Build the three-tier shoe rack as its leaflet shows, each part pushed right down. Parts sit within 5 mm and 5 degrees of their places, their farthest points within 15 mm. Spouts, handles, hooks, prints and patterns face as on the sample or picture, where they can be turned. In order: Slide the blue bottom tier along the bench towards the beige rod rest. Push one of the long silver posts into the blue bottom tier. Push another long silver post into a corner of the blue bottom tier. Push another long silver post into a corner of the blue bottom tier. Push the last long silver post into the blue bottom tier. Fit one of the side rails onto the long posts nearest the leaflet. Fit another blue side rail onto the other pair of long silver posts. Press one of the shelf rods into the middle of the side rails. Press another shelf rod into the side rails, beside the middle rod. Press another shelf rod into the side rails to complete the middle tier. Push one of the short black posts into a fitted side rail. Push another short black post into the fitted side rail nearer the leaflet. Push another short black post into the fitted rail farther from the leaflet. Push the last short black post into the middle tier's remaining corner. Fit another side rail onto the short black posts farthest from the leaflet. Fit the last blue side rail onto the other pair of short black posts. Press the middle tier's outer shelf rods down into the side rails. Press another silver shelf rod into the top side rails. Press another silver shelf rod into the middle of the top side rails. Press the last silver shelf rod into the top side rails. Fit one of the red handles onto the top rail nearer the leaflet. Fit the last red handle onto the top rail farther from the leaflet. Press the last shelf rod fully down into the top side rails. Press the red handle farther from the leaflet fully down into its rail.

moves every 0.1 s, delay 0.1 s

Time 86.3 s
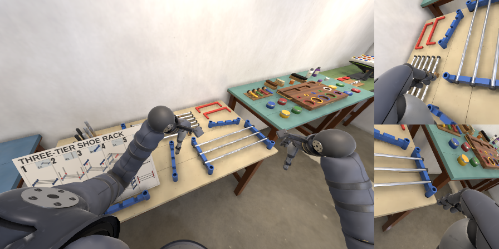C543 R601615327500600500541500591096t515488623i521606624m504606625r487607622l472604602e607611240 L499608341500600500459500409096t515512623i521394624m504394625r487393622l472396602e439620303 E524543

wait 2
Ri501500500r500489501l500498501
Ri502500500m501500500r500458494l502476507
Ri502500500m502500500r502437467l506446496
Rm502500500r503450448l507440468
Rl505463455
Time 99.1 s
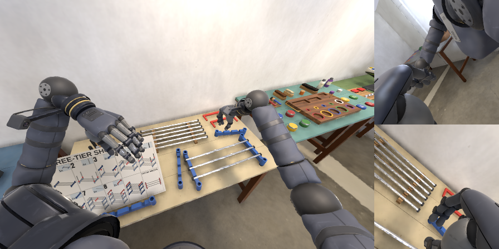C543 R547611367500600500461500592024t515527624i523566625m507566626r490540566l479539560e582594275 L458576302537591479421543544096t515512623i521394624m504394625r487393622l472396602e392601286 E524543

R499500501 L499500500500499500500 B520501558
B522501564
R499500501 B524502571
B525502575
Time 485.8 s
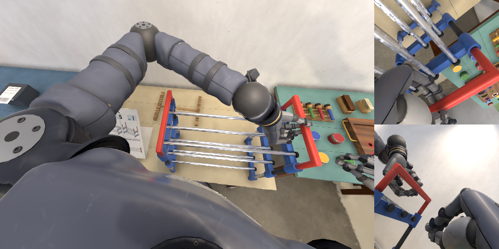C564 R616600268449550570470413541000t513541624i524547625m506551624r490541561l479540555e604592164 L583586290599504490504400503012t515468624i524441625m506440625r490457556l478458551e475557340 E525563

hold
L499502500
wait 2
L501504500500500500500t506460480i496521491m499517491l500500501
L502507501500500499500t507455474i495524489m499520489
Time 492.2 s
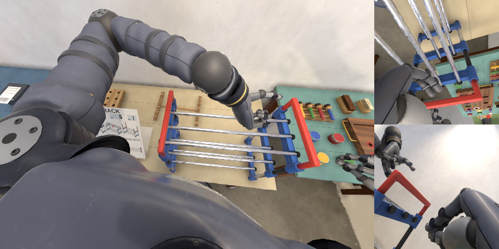C564 R616600268449550570470413541000t513541624i524547625m506551624r490541561l479540555e604592164 L558575301598513517507405532045t515483624i524423625m507423625r490460566l478460559e451552344 E525563

L473491520482481506500
L473491520482481506500
L473491520482481506500
L473490520482481506500
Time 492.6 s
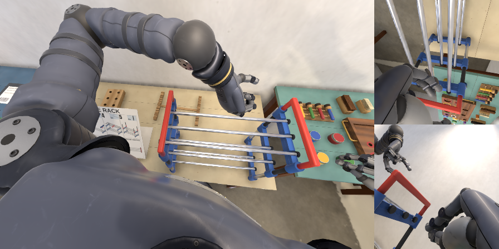C564 R616600268449550570470413540000t513541624i524547625m506551624r490541561l479540555e604592164 L545572310588529538502418558045t515483624i524423625m507423625r490460566l478460559e439549343 E525563

L473490521482481506500
L473491521482481506500
L474491521482481506500
L474491522482481507500
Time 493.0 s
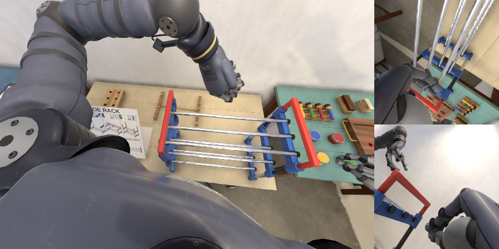C564 R616600268449550570470413540000t513541624i524547625m506551624r490541561l479540555e604592164 L532569320571549550490437577045t515483624i524423625m507423625r490460566l478460559e427546340 E525563

L474491522482481507500
L474491522482481506500
L473491523483481506500
L473491523483481507500
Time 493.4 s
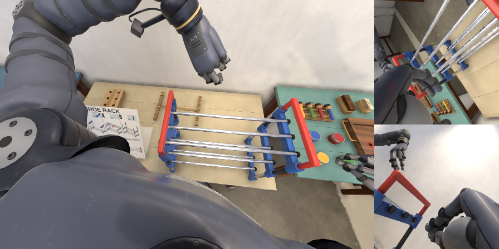C564 R616600268449550570470413541000t513541624i524547625m506551624r490541561l479540555e604592164 L519565331548572550469460586045t515483624i524423625m507423625r490460566l478460559e417544335 E525563

L473491523482481507500e488494493
L474491523482481506500e488495493
L474492524482481506500e488496493
L473492524482481507500
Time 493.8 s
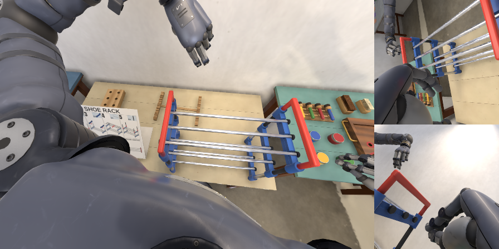C564 R616600268449550570470413541000t513541624i524547625m506551624r490541561l479540555e604592164 L508562339529586541450477584045t515483624i524423625m507423625r490460566l478460559e412543333 E525563

L473491524483481507500
L473492524483481507500
L473493524483481506500
Ri501503500 L474493523483482506500
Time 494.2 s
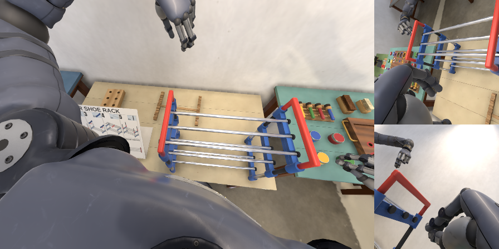C564 R616600268449550570470413541000t513541624i524547625m506551624r490541561l479540555e604592164 L495559349511597522429492570045t515483624i524423625m507423625r490460566l478460559e410541331 E525563

L478494519486485505500
L484496515489488504500
L491498508494493503500
hold
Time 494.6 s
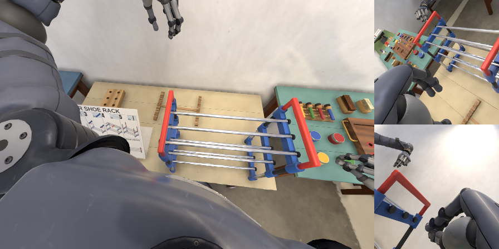C564 R616600268449550570470414541000t513541624i524547625m506551624r490541561l479540555e604592163 L485556357501600501415500553045t515483624i524423625m507423625r490460566l478460559e409541331 E525563

hold
hold
hold
L505505487500506500500t500495500i500504500m500504500
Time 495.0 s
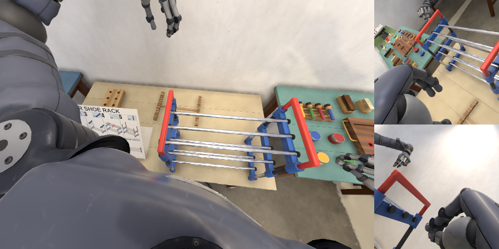C564 R616600268449550570470413541000t513541624i524547625m506551624r490541561l479540555e604592164 L484556358500600499414500551045t515483624i524423625m507423625r490460566l478460559e409541331 E525563

L510510472500513500500e498502499
L514515460500518500500t500495500i500504500m500505500e498503499
L517517452500521500500t500496500i500504500m500505500
L518519448500522500500t500496500i500504500m500504500
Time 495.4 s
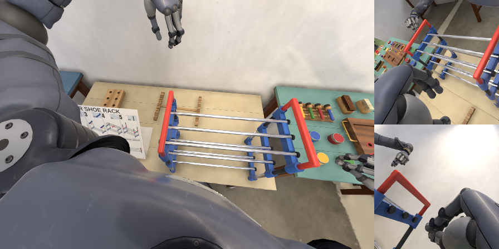C564 R616600268449550570470414541000t513541624i524547625m506551624r490541561l479540555e604592163 L488560347499600500424500564037t515479624i524427625m506427625r490460566l478460559e409542331 E525563

L519520447500523499500i500504500m500504500
L519520446500524499500t500496500i500504500m500504500
L518520446499524500500t500496500i500504500m500504500
L518520446499523500500t500496500i500504500m500505500e529506514
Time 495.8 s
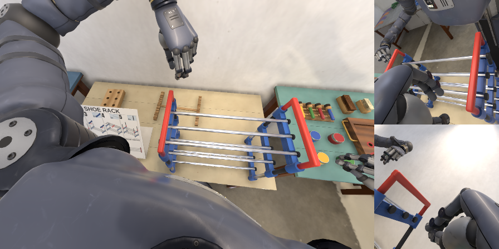C564 R616600268449550570470414541000t513541624i524547625m506551624r490541561l479540555e604592163 L496569324500600501450499587027t515475624i524432625m506433625r490460566l478460559e414545334 E525563

L519520446499523500500t500496500i500504500m500505500e534504515
L519520446500524500500t500496500i500504500m500505500e542504516
L518520447500524500500t500496500i500504500m500505500
L516518454499522499500t500496500i500504500m500505500
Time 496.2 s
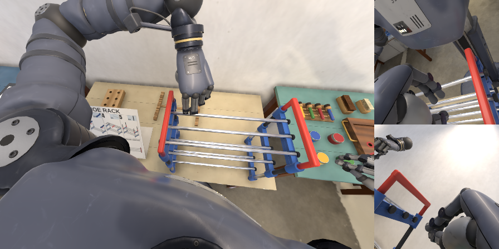C564 R616600268449550570470414541000t513541624i524547625m506551624r490541561l479540555e604592164 L504578300499600501484499599017t515469624i524437625m506439625r490460566l478460559e430547340 E525563

L513517463499518499500t500496500i500504500m500505500
L508519476500511500500t500496500i500505500m500505500
L504520487t500496500i500505500m500505500
L501513495t500496500i500505500m500505500
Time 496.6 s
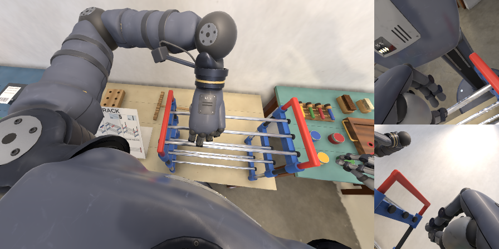C564 R616600268449550570470413541000t513541624i524547625m506551624r490541561l479540555e604592164 L509587283499600501511499599005t515464624i524443625m506446625r490460566l478460559e449553344 E525563

Lt500496500i500505500
Lt500496500i500504500
Lt500498500i500501500
Ri500502500 L500500500t501488496i498506498m499506497r500500499l501500499
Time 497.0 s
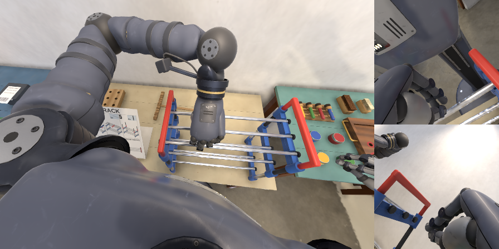C564 R616599268449550570470414541000t513541624i524547625m506551624r490541561l479540555e604592163 L510589282500600501511499599000t516460625i524448626m507449625r490460566l478460559e449553343 E525563

Lt503472486i496514493m498513492r500500497l501500498
L500505500t504467482i495517492m498516490l501500497
L500514500499500499500t503477489i497512495m498511494r500500497
Ri501502500 L500519500t501486494i497506497m498505497r500500497l501499498
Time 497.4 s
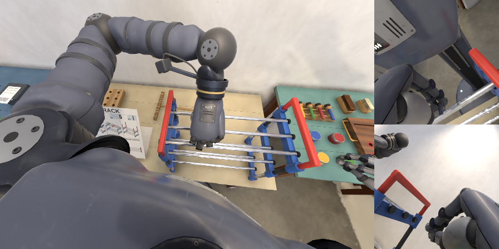C564 R616599268449550570470413541000t513541624i523547625m506551624r490541561l479540555e604592164 L510590282500600501511499599000t516455623i525451625m507452624r490460563l479460557e449554343 E525563

L500516500499499500500t500496498i498502499m498501500r500500497l501499498e496505499
L500512500t499501500i499500500m498498501r500500497l500500498e498503499
L500510500r500500497l500500498
L500511500t500500499i499501500r500499498
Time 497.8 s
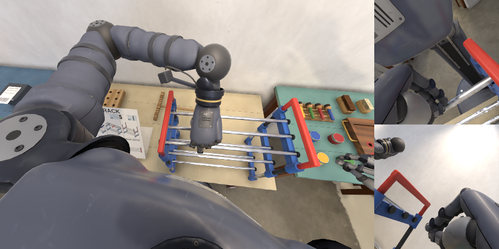C564 R616600268449550570470414541000t513541624i524547625m506551624r490541561l479540555e604592164 L510598282500600499510501599000t516457623i525449625m505451625r490460560l479460554e447559343 E525563

L500512501t500499499r500498500
L500510501501500500500l500500501
Lr499500501
Lt500495499i499503499m500501502r500501502l500500502
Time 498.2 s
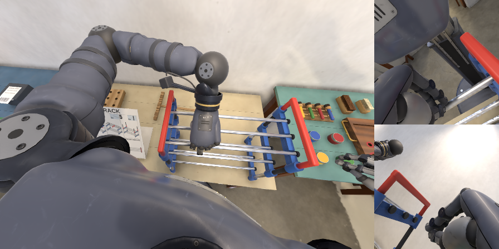C564 R616600268449550570470413540000t513541624i524547625m506551624r490541561l479540555e604592164 L510600282501600500510500599000t516458623i524449626m505453622r490458559l479460553e447560343 E525563

Lt500494499r500501503
Ll501501502
L500505503t500496499i499500499m500499501
L500500503t499508500i502489501m501487503r500500502l500500502
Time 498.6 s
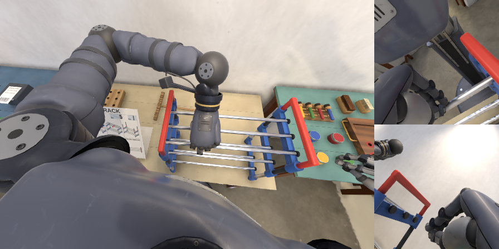C564 R616600268449550570470413540000t513541624i524547625m506551624r490541561l479540555e604592164 L510600282501600500510500599000t516458624i524449625m505453623r490459562l479461556e447560343 E525563

L500498502t499520501i502480501m501475503l500500502
L500496500t499525501i500479500m501473502r500500502
L499489499499500500500i499484499m501482500r500500502l500500502
L499477499r500500502
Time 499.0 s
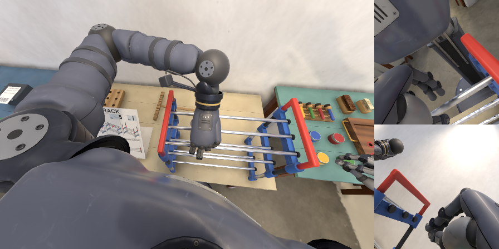C564 R616600268449550570470414541000t513541624i524547625m506551624r490541561l479540555e604592163 L510599282500600500510500599035t515478625i525429626m506428626r490459564l479461558e447559342 E525563

L498467505500496500500l500500501
L496462513500490500500e483475500
L491465524500483500500
L486473536500479500500
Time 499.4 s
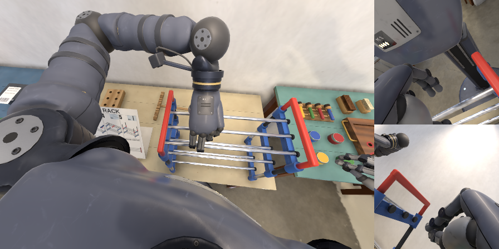C564 R616600268449550570471413541000t513541624i524547625m506551624r490541561l479540555e604592164 L508585286501600500500500600045t515484624i524424625m507423626r490459566l478460559e443552343 E525563

L482483547500477501500
L480493555500476501500
L479500559500476500500
L479502560500477500500
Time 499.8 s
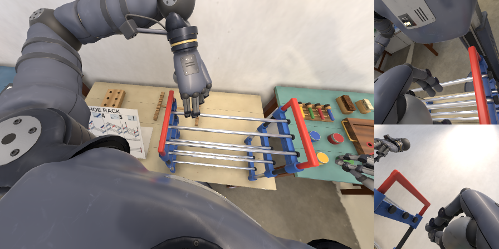C564 R616600268449550570470413541000t513541624i524547625m506551624r490541561l479540555e604592164 L500579311501600499461501592046t515484624i524424625m507423626r490459566l478460559e418549336 E525563

L479501559500477501500e469498483
L479501559501476501500e474496484
Ri501503500 L479501559501476500500
L480501559501477500500
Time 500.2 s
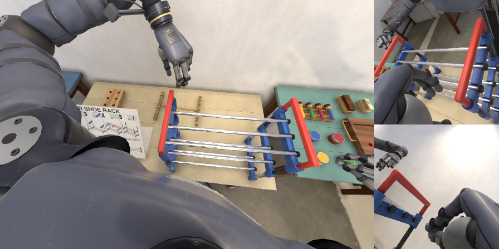C564 R616600268449550570470413541000t513541624i524547625m506551624r490541561l479540555e604592164 L492579334500600499434501575046t515484624i524424625m507423626r490459566l478460559e408549330 E525563

L481501554501479500500
L485501544501482501500
L490501530501488501500
L496500513500495500500
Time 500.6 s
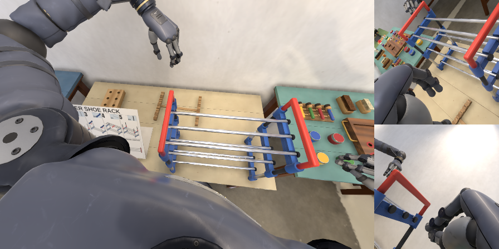C564 R616600268449550570470414541000t513541624i524547625m506551624r490541561l479540555e604592163 L484579356500600499414501552046t515484624i524424625m507423626r490459566l478460559e404549327 E525563

L500500502500499500500
hold
hold
hold
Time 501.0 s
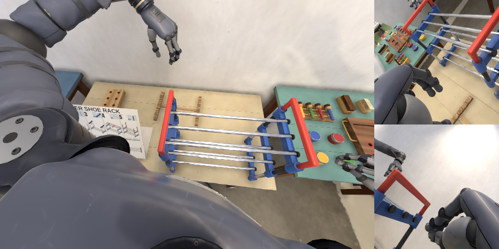C564 R616600268449550570470413541000t513541624i524547625m506551624r490541561l479540555e604592164 L484579357500600499414501551046t515484624i524424625m507423626r490459566l478460559e404549327 E525563

hold
L501500499
hold
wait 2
R496495504501494500500e506504510
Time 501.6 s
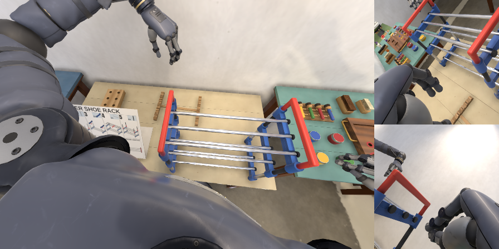C564 R616600268449550570470413541000t513541624i524547625m506551624r490541561l479540555e604592164 L484579357500600499414501551046t515484624i524424625m507423626r490459566l478460559e404549327 E525563

R492490508501486499500e513507522
R489486513500480497500e520507532
R486483515499477495500e523506539
R484481516498476491500e525500541 L500500501
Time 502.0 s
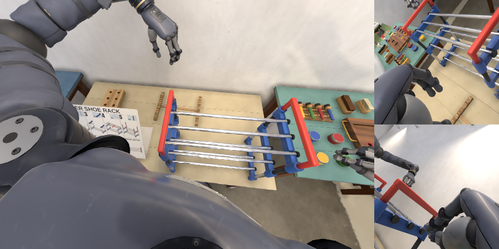C564 R610594272434552555457415530000t513541624i524547625m506551624r490541561l479540555e612595176 L484579357500600499414500551046t515484624i524424625m507423626r490459566l478460559e404549327 E525563

R482480516497477488500
R482479515496479485500
R482479514495481483500
R481478515494483481500
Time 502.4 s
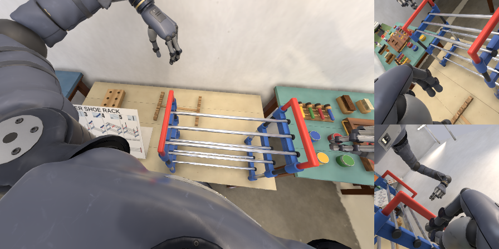C564 R604587277433567532435426519000t513541624i524547625m506551624r490541561l479540555e621591189 L484579357500600499414500551046t515484624i524424625m507423626r490459566l478460559e404549327 E525563

R480478515494486479500
R480479515495489477500e516477537
R479479514494491476500
R479479513494495475500
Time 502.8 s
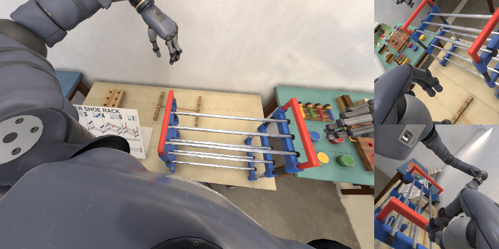C564 R596580283454588511412453509000t513541624i524547625m506551624r490541561l479540555e630581206 L484579357500600499414500551046t515484624i524424625m507423626r490459566l478460559e404549327 E525563

R479480513495498475500
R482484512496500476500
R485489510496501478500i500502500e503477531
R488499507497501485500e503480517
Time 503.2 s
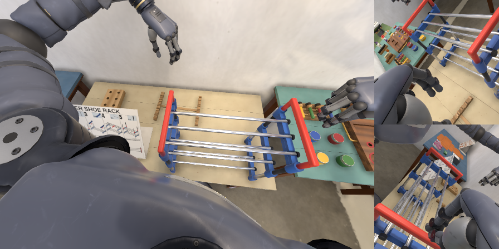C564 R589573288489599502401489509000t513541624i524547625m506551624r490541561l479540555e633573224 L484579357500600499414500551046t515484624i524424625m507423626r490459566l478460559e404549327 E525563

R492508504499501493500e501492505
R496508502500501498500
hold
Ri501502500
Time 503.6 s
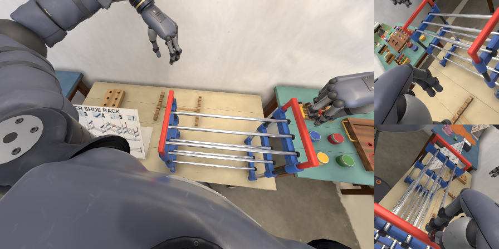C564 R586575290500600500401500510000t513541624i523547625m506551624r490541561l479540555e633568229 L484579357500600499414501551046t515484624i524424625m507423626r490459566l478460559e404549327 E525563

hold
R500501500
R500510500
R500519499
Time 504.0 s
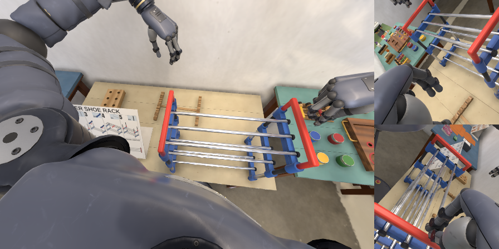C564 R586576290500600500401500510000t513541624i524547625m506551624r490541561l479540555e633569228 L484579357500600499414501551046t515484624i524424625m507423626r490459566l478460559e404549327 E525563

R500520499
R500515500501500500500
R500511500
R499510500
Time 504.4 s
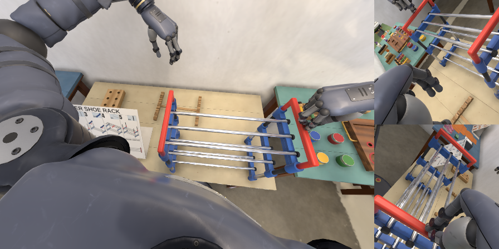C564 R586583290500600501401499511000t513541624i523547624m506551624r490541561l479540555e633572225 L484579357500600499414501551046t515484624i524424625m507423626r490459566l478460559e404549327 E525563

R500513500t502507498i500499500m500498500
R501519501499500499500r500500501l500500501
R503522502498500499500i500499500
R504525502r500500501
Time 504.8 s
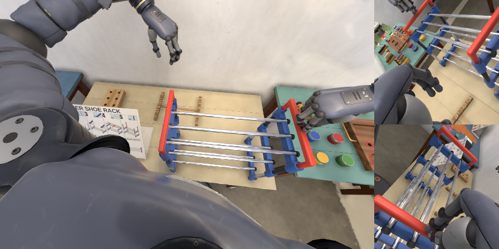C563 R587585290500600501401500511000t513540624i523546624m506550624r490541562l478540556e633573225 L484579357501600500414501551046t515484624i524424625m507423626r490459566l478460559e405549328 E525563

R504526502t503509498r500500501l501500501
Rt503511497
Rt503513496i500501500m501500500
hold
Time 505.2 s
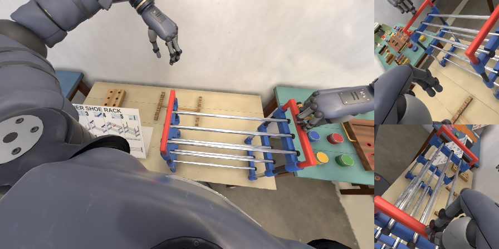C563 R587585291500600502401500511000t512538625i522543623m506548623r490541563l479540557e634573226 L484580357501600500414501551046t515484624i524424625m507423626r490459566l478460559e405549328 E525563

Rt504515496i500499500m500499500
Rt504516495i500499500m500499500r500500499l500500499
R505522502
R504513501t503508497i502507502m500506501r500500501l500500501
R503503500t503491500i503520504m501519503r500500502
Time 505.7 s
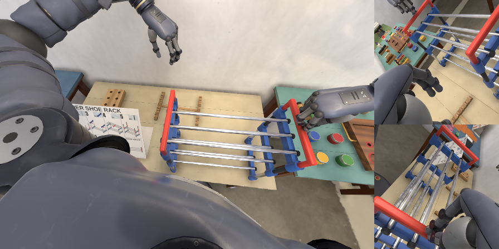C563 R587585291501600501401501511000t513538625i523543623m506547623r490541562l479540556e634573226 L484579357501600500414501551046t515484624i524424625m507423626r490459566l478460559e405549328 E525563

R502498500500499501500t502479500i501532502m501526502l500499503
R500494500t502478500i501531501m500521501r500500502l500500502
R499486499i500525499m499514500
R500478499500500501500i499509499m499506500l501500501
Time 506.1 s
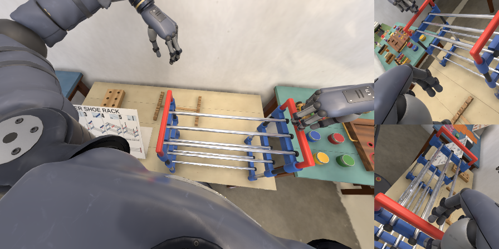C564 R586583290500600501401500510039t515520625i524574626m507574625r490541565l478539559e632572226 L484579357500600499414500551046t515484624i524424625m507423626r490459566l478460559e403549327 E525563

R509482502501503505500t500498500i500501500m500502500r500499501
R520492505502506509500
R531499507503509515500
R537504509504510518500
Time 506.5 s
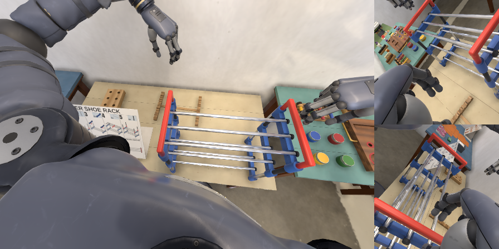C564 R592577291490599503402490516046t515517624i524577625m506577625r490540566l479539560e634571222 L484579357500600499414501551046t515484624i524424625m507423626r490459566l478460559e404549327 E525563

R538506509504510518500
R534505508504510517500e500504483
R526504507503508513500
R519503504502506509500
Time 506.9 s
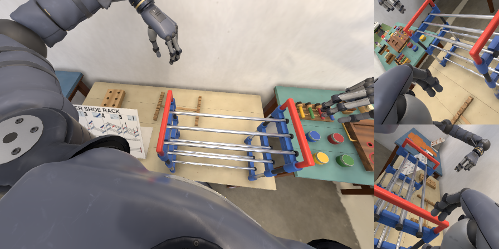C564 R606578295465593512412463529046t515516624i524577625m506577625r490540566l479539560e633573215 L484579357500600499414501551046t515484624i524424625m507423626r490459566l478460559e404549327 E525563

R509502502501503505500
hold
hold
hold
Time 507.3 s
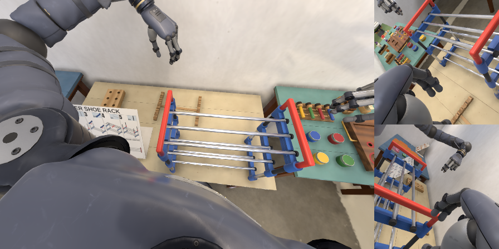C564 R609579296460590515416457532046t515516624i524577625m506577625r490540566l479539560e633574214 L484579357500600499414501551046t515484624i524424625m507423626r490459566l478460559e404549327 E525563

hold
R490499498499497495500t500505500i500495500m500495500
R477496495498493489500
R465494493497490484500t500506500i499498500m500498500
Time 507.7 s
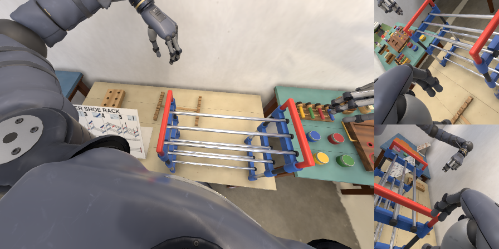C564 R608579295462592514414460531044t515517624i524576625m506576625r490540566l479539560e633574214 L484579357500600499414500551046t515484624i524424625m507423626r490459566l478460559e404549327 E525563

R458493492496488481500t501518496i499492499m500492498r500500498l500500498
R459494491495488480500t500504499i500497500m500497499r500501500l500500499
R464497492496489482500t500495500i500501500m500501500r500500501l500500501
R475506494497492488500t499490502m500504501l500500501
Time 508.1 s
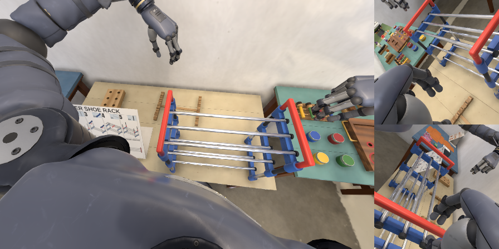C564 R593576292487599504402487517023t516531622i523568625m506569624r490540565l479539559e634571223 L484579357500600499414501551046t515484624i524424625m507423626r490459566l478460559e404549327 E525563

R486513496
R495511498499499499500t500498501
hold
hold
